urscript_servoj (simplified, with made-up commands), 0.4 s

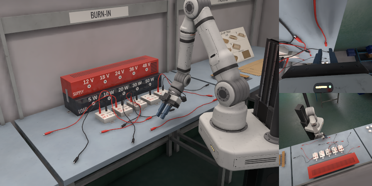R joints 61 28 145 80 45 9, 339 -184 63, 59 37 -72, -54 84 -1, 23. Torso joints 484. Base. Camera 547 1020 708, -8 -92 -39, -99 10 -4
servoj([1.0637, 0.4972, 2.5281, 1.3958, 0.7807, 0.1543])
rq_move(202)
set_torso([0.484])
set_base([0.000, 0.000, 0.0000])

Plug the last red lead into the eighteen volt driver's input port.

servoj([1.0626, 0.5127, 2.5334, 1.4156, 0.7772, 0.1244])
set_base([0.000, 0.000, 0.0001])
